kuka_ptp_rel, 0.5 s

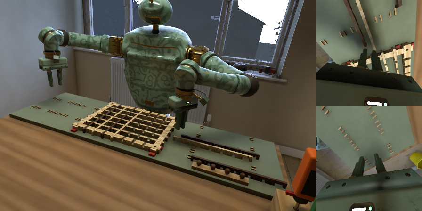R joints 116 71 -92 112 -123 117 -67, 480 -359 905, 0 0 -100, 93 -36 0, 30. L joints 86 56 -65 113 128 -127 -24, 500 272 855, 1 0 -100, 83 -56 0, 14. Torso joints 185. Base. Camera 1196 416 1231, -87 -30 -39, -36 93 8

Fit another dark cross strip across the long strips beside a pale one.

L: PTP_REL {A1 -1.64, A2 11.32, A3 1.60, A4 -2.96, A5 -0.80, A6 4.75, A7 4.52}
